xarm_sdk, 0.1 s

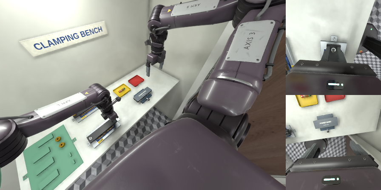R 440 -455 278, 0 0 -100, 0 -100 0, 110. L 455 -90 48, 0 0 -100, -100 -6 0, 23. Base. Camera 112 -55 662, 46 -42 -78, -67 -74 0
right.set_servo_cartesian([440.1, -455.3, 278.0, -179.9, 0.1, 0.0])
right.set_gripper_position(850)
left.set_servo_cartesian([455.1, -90.3, 47.6, -180.0, 0.0, -86.3])
left.set_gripper_position(181)
base.move(0.0, 0.0, 0.0)

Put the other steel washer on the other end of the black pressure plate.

right.set_servo_cartesian([440.1, -455.1, 278.0, -179.9, 0.1, 0.0])
left.set_servo_cartesian([455.0, -90.2, 47.6, -180.0, 0.0, -86.3])
left.set_gripper_position(200)
base.move(0.0, 0.2, 0.0)
